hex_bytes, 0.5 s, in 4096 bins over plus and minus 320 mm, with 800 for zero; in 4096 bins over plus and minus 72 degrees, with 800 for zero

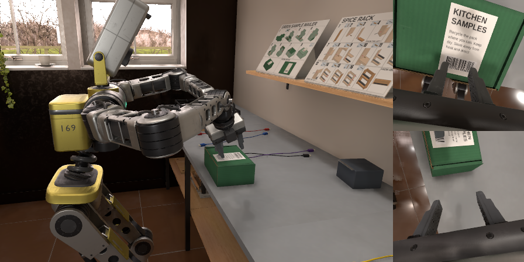R 118 333 923, 27 86 44, 91 -38 19, 60. L 92 399 1100, 14 99 3, 22 0 -98, 35. Base. Camera 511, 0 28 96, 100 -1 0

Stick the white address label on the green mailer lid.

8018048028008008007407E45A36A57FF80664381D800800800
